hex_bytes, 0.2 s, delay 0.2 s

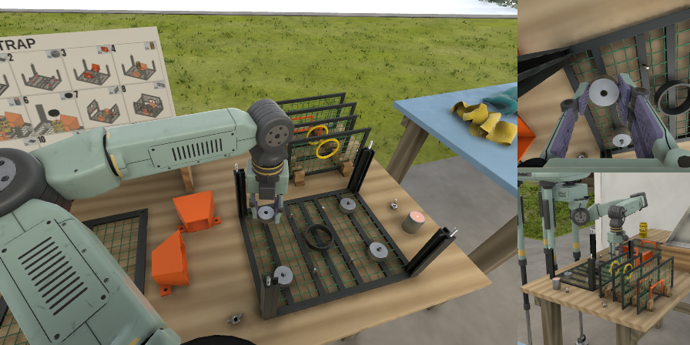R 17 482 364, 0 100 0, 100 0 -3, 38. Base. Head -24 44. Camera 548, 0 69 72, 100 0 0

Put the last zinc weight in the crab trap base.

8008068D9800800800C98800800800800800
